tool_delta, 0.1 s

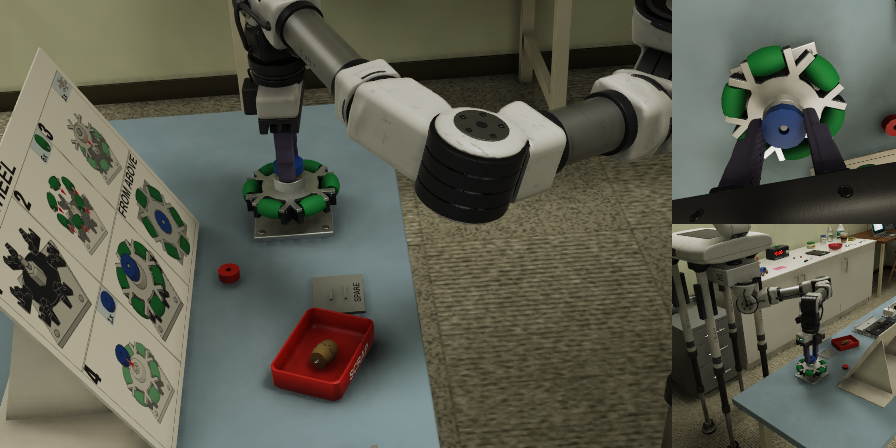R -105 726 1194, 0 100 0, -4 0 -100, 34. Base. Camera 810, -4 57 82, 100 6 0

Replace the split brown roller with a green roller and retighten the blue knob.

R499500500500500555491 B500500500
